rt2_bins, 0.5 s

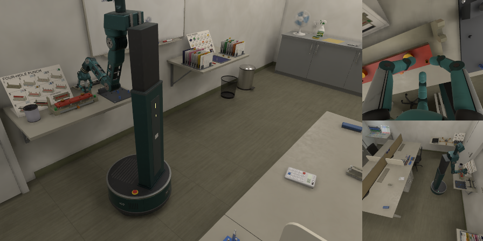R 486 -89 100, 1 0 -100, -94 -34 0, 36, tips 0 -26 152, 23 13 152, -23 13 152. Base. Camera -908 1329 950, 32 -79 -52, -92 -39 2

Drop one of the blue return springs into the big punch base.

0 76 61 118 129 128 115 207 128 132 128 125 127 128 130 126 128 128 128 128
